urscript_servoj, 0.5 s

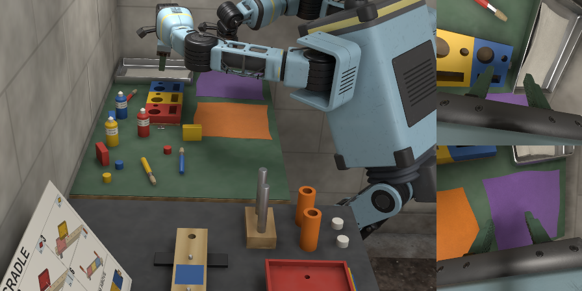R joints 124 -12 -96 63 -100 90 -151, 561 101 130, 32 -16 -93, 66 -67 34, 54. L joints 118 33 -88 63 -92 73 -104, 706 246 129, 32 -15 -94, 65 -68 33, 54. Torso joints 406. Base. Camera -716 1513 898, 58 -64 -50, -73 -68 3
servoj([2.1719, -0.2089, -1.6773, 1.0940, -1.7496, 1.5777, -2.6398]) # right
rq_move(129) # right
servoj([2.0628, 0.5692, -1.5281, 1.0978, -1.6091, 1.2723, -1.8232]) # left
rq_move(130) # left
set_torso([0.406])
set_base([0.000, 0.000, 0.0000])

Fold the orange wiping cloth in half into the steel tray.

servoj([2.1395, -0.1802, -1.6097, 1.3293, -1.6520, 1.6237, -2.4151]) # right
servoj([2.0764, 0.7486, -1.5555, 1.4503, -1.5988, 1.4156, -1.6684]) # left
